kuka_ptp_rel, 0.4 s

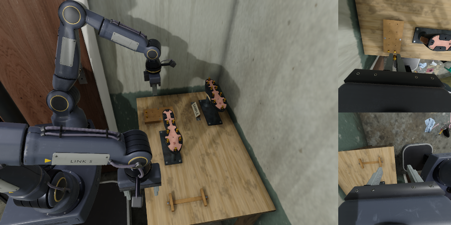R joints -77 6 -77 112 -16 67 96, 356 -257 231, 0 0 -100, -100 0 0, 70. L joints -2 19 -3 98 -21 64 9, 451 262 187, 0 0 -100, 0 -100 0, 8. Torso joints 496. Base. Camera 379 -559 869, 12 70 -71, 99 -16 1

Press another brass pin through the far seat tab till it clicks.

R: PTP_REL {A1 -0.16, A2 -0.15, A3 -0.05, A4 0.00, A5 -0.14, A6 0.08, A7 0.15}
L: PTP_REL {A1 -6.92, A2 7.19, A3 4.75, A4 -9.38, A5 -0.59, A6 6.03, A7 10.17}
L: GRIP(0.4)
